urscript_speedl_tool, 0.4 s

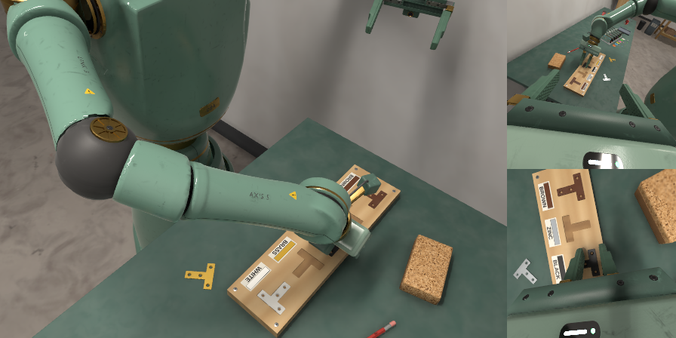R 163 642 428, 35 86 38, 74 -1 -67, 28. L 277 404 715, -40 40 -83, -91 -3 42, 110. Camera 676, 0 74 68, 100 0 0

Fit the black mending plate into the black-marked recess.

speedl(in_tool([0.036, -0.009, -0.071, 0.00, 0.00, 0.00]), a=5) # right
rq_move(94) # right
speedl(in_tool([0.000, 0.000, 0.000, 0.00, 0.00, 0.00]), a=5) # left
rq_move(0) # left
